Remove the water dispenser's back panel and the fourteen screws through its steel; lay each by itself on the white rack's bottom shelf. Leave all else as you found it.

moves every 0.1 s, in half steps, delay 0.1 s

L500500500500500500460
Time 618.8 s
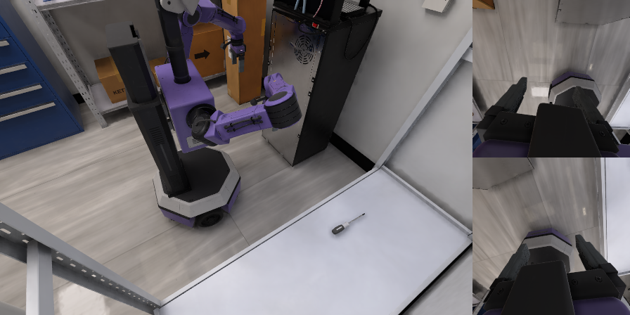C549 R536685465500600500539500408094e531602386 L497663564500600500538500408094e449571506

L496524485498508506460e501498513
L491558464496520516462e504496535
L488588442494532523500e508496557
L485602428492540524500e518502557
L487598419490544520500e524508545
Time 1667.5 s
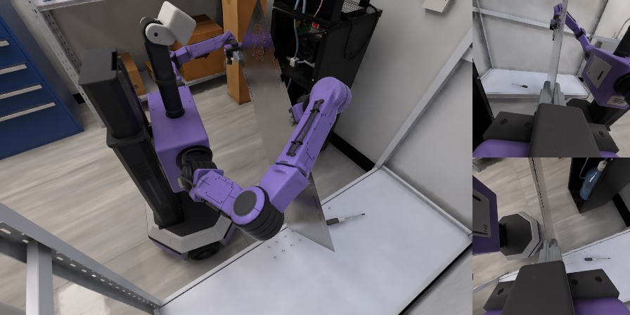C549 R544626400481584552594501533002e507607307 L502636521533511406406500467007e406641542

R502492494477500491500 L507634470506498502500
R501498496479500492500 L508634469506498502500
R498502499480500490500e506484519 L509632467
R499506502480500493500 L510632465506500502500
R499510502481500492500e513494517 L511632464
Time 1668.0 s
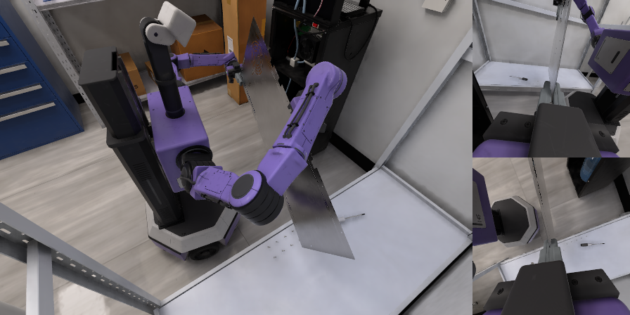C549 R545626398487593535594501533002e507601312 L504662516533513406406500467007e406643542

R498514503482500494500 L511630461506500502500
R496516505482500494500 L512630459506500502500
R498520506482500494500 L513630458506500502500
R497522508482500494500 L514630456506500502500
R496524509483500493500 L514628453
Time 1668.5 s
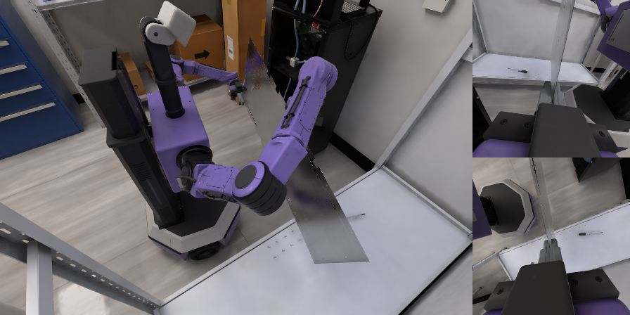C549 R545630398493598520594500533002e509598317 L506688509533516407406500467007e412647543

R495524511483500493500 L515628452506500502500
R493526513482500494500 L516628450e554550497
R493528513482500494500 L517624448506500502500
R493528513484500496500 L516616450
R493524513486500495500 L516600454
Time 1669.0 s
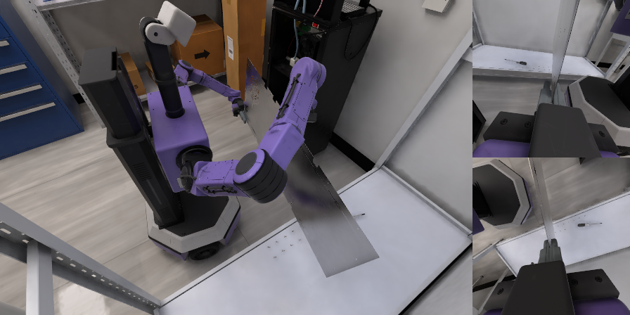C549 R545636399498600505594500533002e509594322 L509714501533518407406500467007e423656544

R495516511 L510568465504500501500
L508536479
hold
hold
hold
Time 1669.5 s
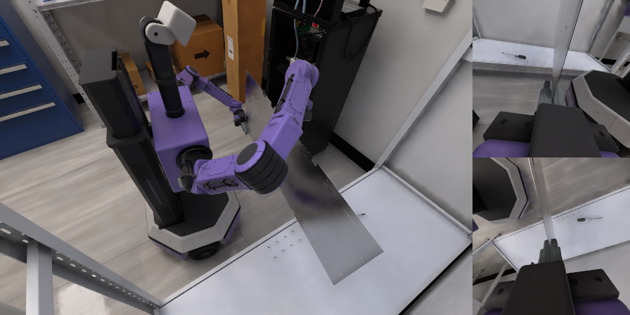C549 R544640400501600497594500534002e510593325 L510728496533519408406500467007e429662542

hold
L500496500
hold
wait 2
L501496498
L501498498500500500527
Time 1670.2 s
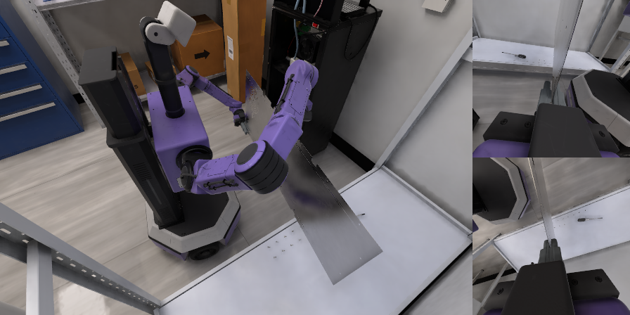C549 R544641400501600497594500534002e510593325 L510728496533520408406500467006e429662542

hold
hold
hold
L498498506
L493492527
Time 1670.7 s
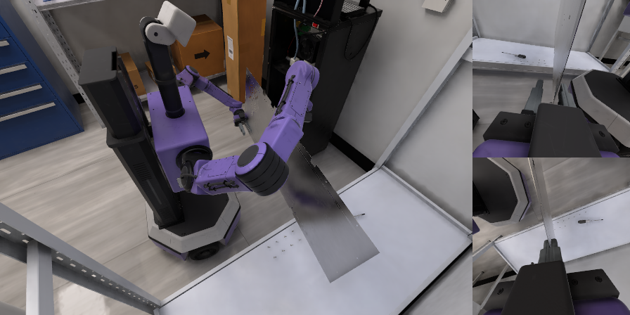C549 R544641401500600499594501533002e510593325 L510728495533520408406500467033e429662542

L479486549502498501500
L455482573505496504500
L427482573513492507500
L401490545521488512500
L388496508530482517500
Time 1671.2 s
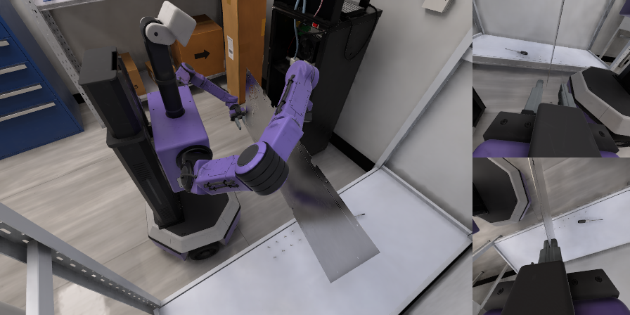C549 R544641401500600499594500533002e510593325 L503726506535524409407499464034e424658543

L394500480535480520500
L413498467539478521500
L436494462539478521500
L454492462540478524500
L464490464540476524500e438442470
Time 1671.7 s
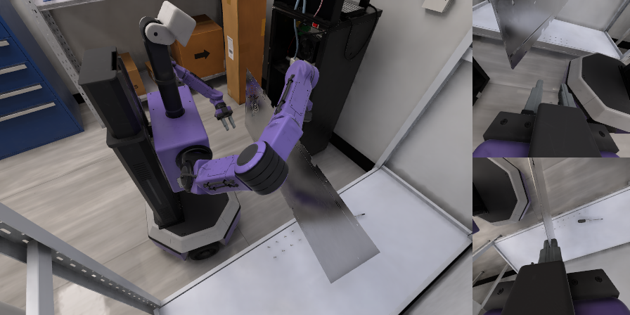C549 R544641401500600499594500533002e510593325 L485726502542550424413497450033e401644540

L469490465541476522500e455440473
L470488466539476521500e468432477
L473488469536480518500
L481490479525486513500
L491494489
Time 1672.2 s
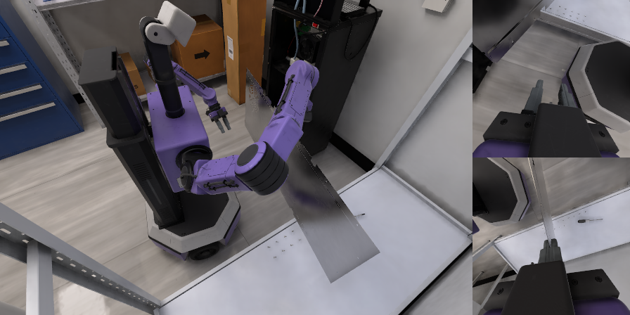C549 R544641401500600499594500533002e510593325 L479724495542574448423499436033e391631535

hold
hold
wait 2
B500500499
B500500492
B500500479
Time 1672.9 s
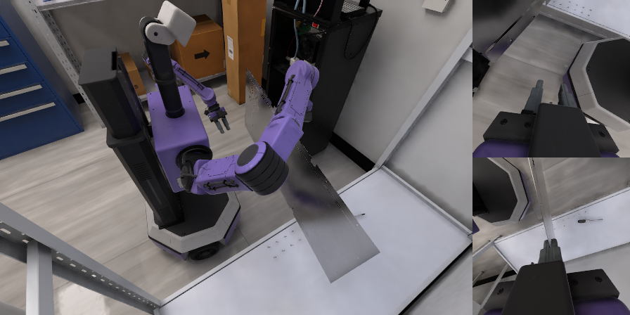C549 R544641401500600499594500533002e510593325 L478723494541577451424500435033e391628534

B500500465
R498488496 L501498498 B500500453
B500500443
B500500434
B500500428
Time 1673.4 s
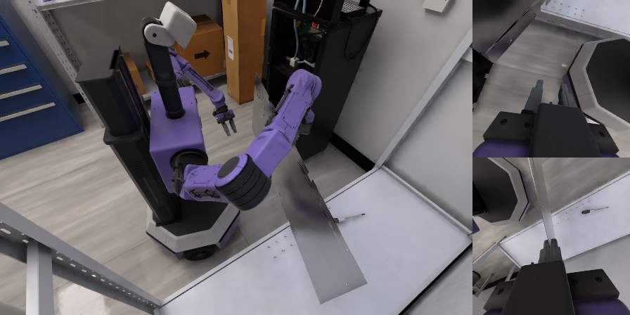C549 R542640385500600499598500520002e498593315 L490723487535577446416499446033e409628539

R498492499 B500500424
R498492499 B500500423
B500500423
B500500426
B500500431
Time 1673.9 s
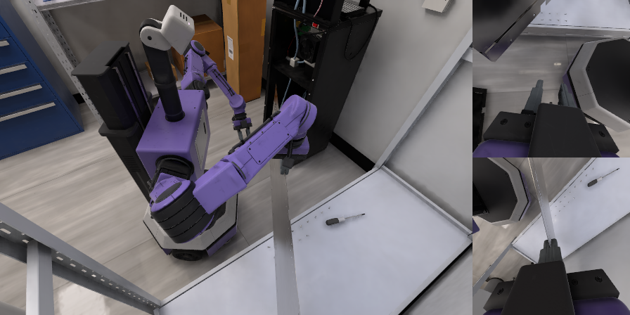C549 R531640355500600499600500492002e469593300 L509723468518577439404499471033e446628539

B500500438
B500500448
B500500459
L499500502498500499500 B500500472
R500490503 B500500485
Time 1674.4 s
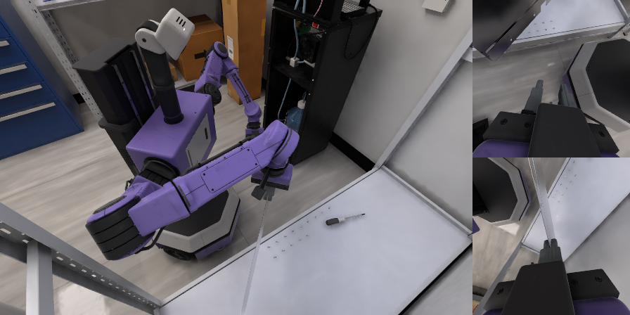C549 R518640335499600499596500471002e445593294 L520723449505577436400499492033e473628533

R502492504
hold
R500492503
L499498502
hold
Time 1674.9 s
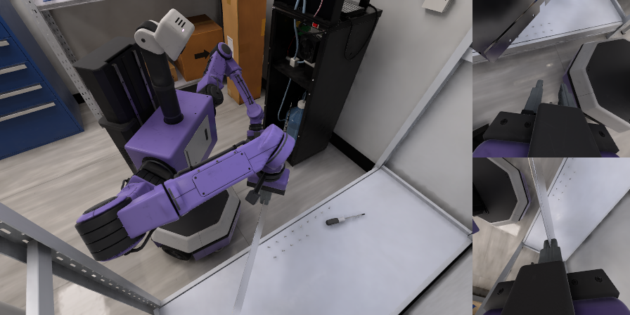C549 R516640333500600500595500469002e443593293 L521723447503576436400500495033e476628532

hold
hold
R513510475500508500500
R529528447500518500500
R541546423500526500500
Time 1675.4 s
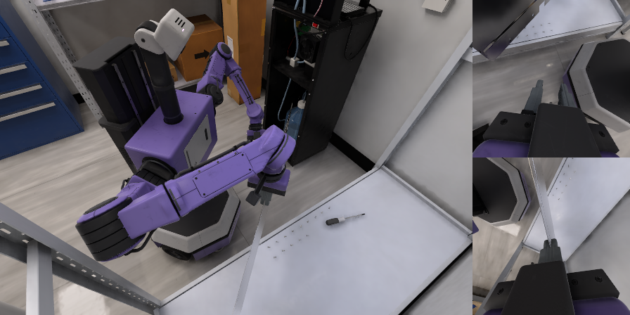C549 R517641331500600500595500468002e443593293 L521723447503576436400500494033e476628532

R545552414499530502500
R545552414498528503500
R546552412498528503500
R546552412499528502500e526532484
R546552412499528502500
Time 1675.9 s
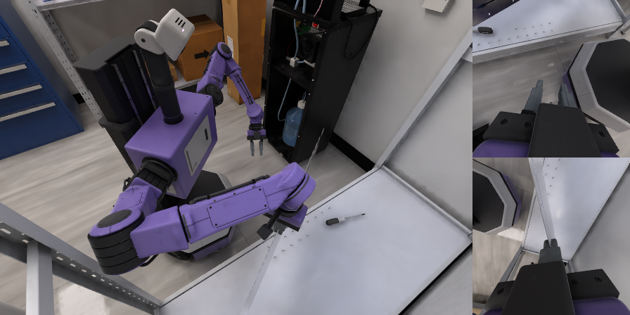C549 R527653315500600500587500450002e446598289 L521723447503576436400500494033e476628532

R546552412499528502500
R546552412499528502500
R546550412499528502500
R546550412499528502500
R545550414499528502500
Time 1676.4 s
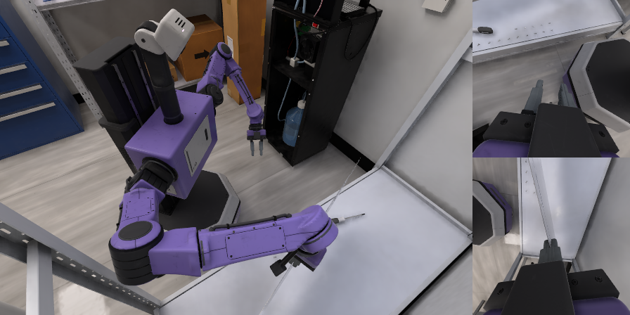C549 R536665297500600500575500434002e452605287 L521723447503577436400500494033e476628532

R546550412497528500500
R546550415497530500500
R546552415499528502500
R545554417499528502500e561552512
R543558423499524502500e559558513
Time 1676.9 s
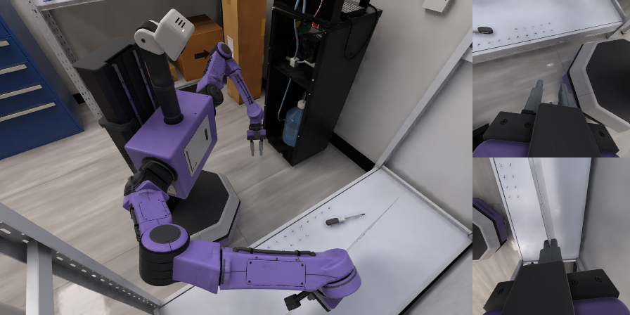C549 R546677280499600500560500420002e462612288 L521723447503577436400500494033e476628532

R534566439497520500500e552556510
R523572458497514500500e539550508
R511566478499508502500e528540505
R503554492e519530504
R500540500e512520504
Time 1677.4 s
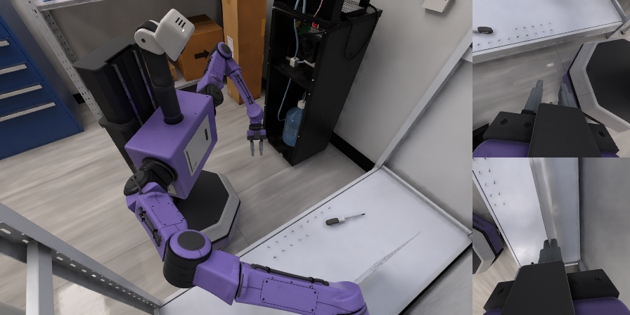C549 R552693269500600499551500414002e471622289 L521723447503577436400500494033e476628532

R497530508498500499500e502508497
R482520532489500495500e472476487
R463512562481500489500e445450477
R450506587476498482500
R442504601474496481500
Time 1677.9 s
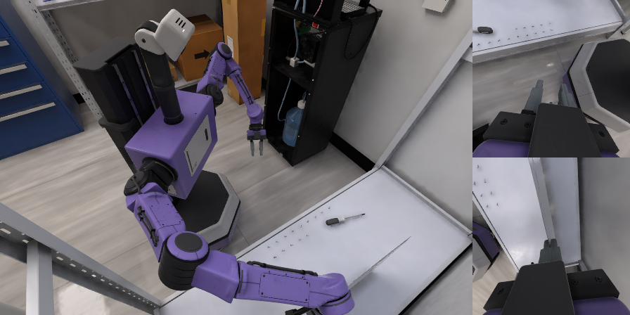C549 R549700274503600491549491413001e469622288 L521723447503577436400500494033e476628532

R440510604474496481500
R440516604473496483500e469448509
R440524600471498482500
R442528598470498481500
R444534595468500482500
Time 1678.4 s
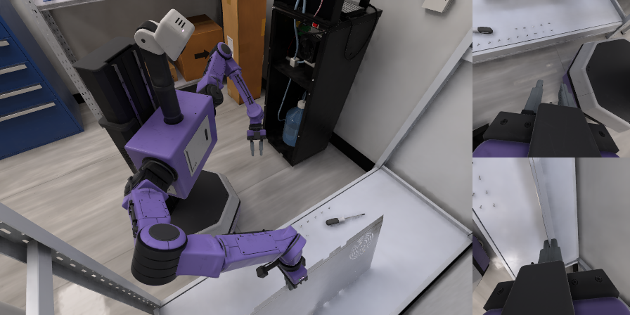C549 R537705293516595471548467419002e460610288 L521723447503576436400500495033e476628532

R445538593467500481500e554466561
R446544589467500481500e572482571
R447552587465500480500e591496585
R450560580465500480500e606514603
R453568575464500479500e617536619
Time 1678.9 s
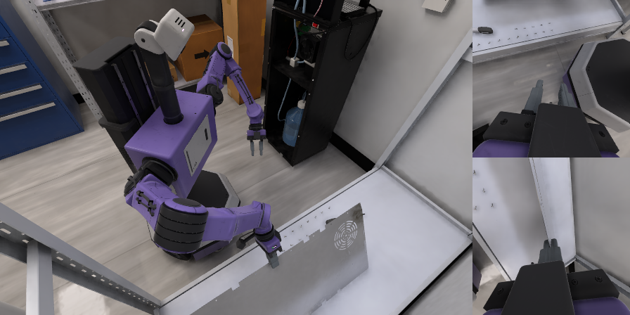C549 R527714311528583452542445428002e470604299 L521723447503576436400500495033e476628532

R462576559462500480500
R473584545461500479500
R485592524461498479500
R496598509459498478500e581632617
R505604494462496480500e559646596
